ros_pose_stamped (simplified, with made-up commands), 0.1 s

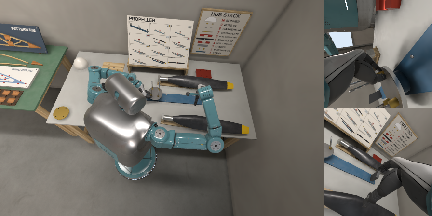R 452 -293 355, 0 0 -100, 97 26 0, 96, tips 15 -12 123, 21 106 124, 4 106 125. L 420 69 86, 56 -50 -67, 71 70 7, 4, tips 19 -32 125, 16 -57 126, 7 -45 63. Base. Camera -152 -368 1199, 41 23 -88, 55 -83 4
right_pose: {position: {x: 0.4520, y: -0.2926, z: 0.3547}, orientation: {x: -0.609, y: -0.793, z: -0.001, w: 0.002}}
right_gripper: {position: 0.0960}
right_thumb: {thumb_x: 0.0150, thumb_y: -0.0120, thumb_z: 0.1231}
right_index: {index_x: 0.0212, index_y: 0.1056, index_z: 0.1243}
right_middle: {middle_x: 0.0040, middle_y: 0.1063, middle_z: 0.1253}
left_pose: {position: {x: 0.4201, y: 0.0693, z: 0.0863}, orientation: {x: 0.365, y: 0.837, z: -0.127, w: 0.388}}
left_gripper: {position: 0.0037}
left_thumb: {thumb_x: 0.0186, thumb_y: -0.0325, thumb_z: 0.1248}
left_index: {index_x: 0.0158, index_y: -0.0574, index_z: 0.1256}
left_middle: {middle_x: 0.0068, middle_y: -0.0449, middle_z: 0.0633}
base: {forward: 0.0000, left: 0.0000, turn_left: 0.000}

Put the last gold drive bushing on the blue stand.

right_pose: {position: {x: 0.4518, y: -0.2926, z: 0.3550}, orientation: {x: -0.609, y: -0.793, z: -0.001, w: 0.002}}
left_gripper: {position: 0.0000}
left_thumb: {thumb_x: 0.0186, thumb_y: -0.0335, thumb_z: 0.1248}
left_index: {index_x: 0.0158, index_y: -0.0564, index_z: 0.1256}
left_middle: {middle_x: 0.0068, middle_y: -0.0449, middle_z: 0.0634}
base: {forward: 0.0000, left: -0.0001, turn_left: 0.000}
